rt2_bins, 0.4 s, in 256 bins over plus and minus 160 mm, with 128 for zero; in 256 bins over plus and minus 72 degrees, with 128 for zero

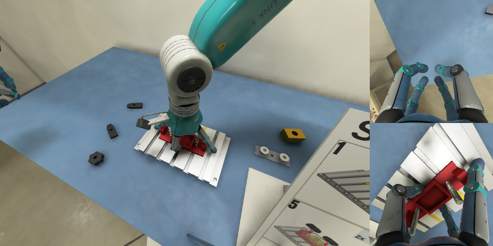R 345 -25 32, 1 1 -100, 86 -51 0, 42, tips 0 -27 122, 87 0 116, 0 28 123, -87 0 116. L 429 372 156, 48 11 -87, -19 -95 -23, 21, tips 0 17 123, 18 0 123, 0 -17 123, -18 0 123. Base. Head -6 52. Camera 151 -8 354, 61 -6 -79, -10 -99 0

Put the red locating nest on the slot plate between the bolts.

0 128 128 128 128 128 128 196 128 114 134 130 128 126 128 148 136 127 128 128 128 128 128 128 128 128 212 128 128 128 128 128 128 128 128 128 128 128 128 128 128 128 128 128
